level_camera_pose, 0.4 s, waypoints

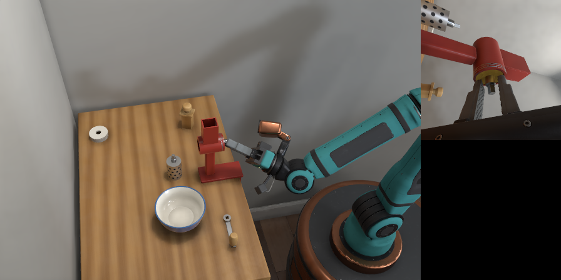R 57 988 906, -90 -37 24, 14 -75 -64, 22. Base. Camera 1122, 0 73 68, 100 0 0
R514747476410463524514425436022 B500500500

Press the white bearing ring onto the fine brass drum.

R517733481405475516503438421062
